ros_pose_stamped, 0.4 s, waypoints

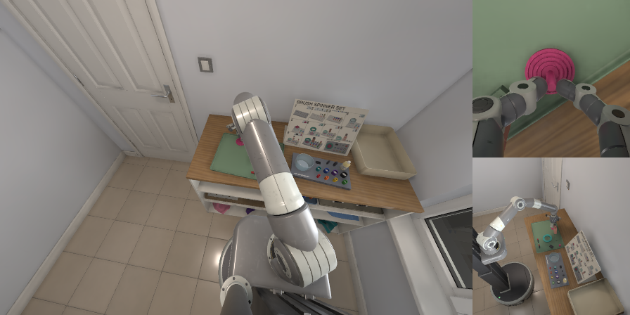R 725 223 915, 4 4 -100, 74 67 6, 9, tips 0 -16 176, 30 123 159, 0 16 178, -30 123 158. Base. Camera 11 166 1724, 56 7 -83, 13 -99 0
pose: {position: {x: 0.7246, y: 0.2234, z: 0.9146}, orientation: {x: 0.408, y: 0.913, z: 0.026, w: 0.012}}
gripper: {position: 0.0087}
thumb: {thumb_x: 0.0000, thumb_y: -0.0164, thumb_z: 0.1759}
index: {index_x: 0.0303, index_y: 0.1226, index_z: 0.1588}
middle: {middle_x: 0.0000, middle_y: 0.0155, middle_z: 0.1779}
ring: {ring_x: -0.0303, ring_y: 0.1226, ring_z: 0.1584}
base: {forward: 0.0000, left: 0.0000, turn_left: 0.000}

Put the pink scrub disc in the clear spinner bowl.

pose: {position: {x: 0.7245, y: 0.2237, z: 0.9352}, orientation: {x: 0.408, y: 0.913, z: 0.026, w: 0.012}}
gripper: {position: 0.0000}
thumb: {thumb_x: 0.0000, thumb_y: -0.0072, thumb_z: 0.1727}
index: {index_x: 0.0303, index_y: 0.1103, index_z: 0.1686}
middle: {middle_x: 0.0000, middle_y: 0.0023, middle_z: 0.1727}
ring: {ring_x: -0.0303, ring_y: 0.1102, ring_z: 0.1682}
base: {forward: 0.0001, left: 0.0000, turn_left: 0.000}
